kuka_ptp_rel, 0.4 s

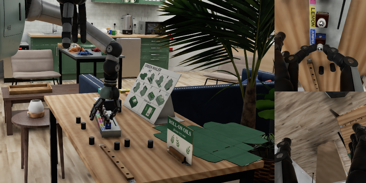R joints 165 55 -134 131 -84 42 63, 365 -303 499, 0 0 -100, 0 100 0, 126, tips 0 -75 145, 23 74 147, 0 74 147, -23 74 147. L joints 74 62 -102 100 -66 -10 -44, 441 362 93, -4 -2 -100, 99 17 -4, 9, tips 0 14 144, 23 -78 145, 0 -13 146, -23 -78 145. Torso joints 851. Base. Camera 487 -1164 566, 5 97 -22, 100 -5 3

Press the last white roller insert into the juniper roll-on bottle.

R: PTP_REL {A1 -0.19, A2 -0.21, A3 -0.01, A4 -0.22, A5 0.11, A6 -0.02, A7 -0.04}
L: PTP_REL {A1 -0.71, A2 -0.44, A3 -0.17, A4 -0.85, A5 0.79, A6 -0.14, A7 -0.47}
L: GRIP(0.0)
L: SET_thumb({thumb_x 0.0, thumb_y -9.0, thumb_z -5.5})
L: SET_middle({middle_x 0.0, middle_y 13.5, middle_z -9.7})
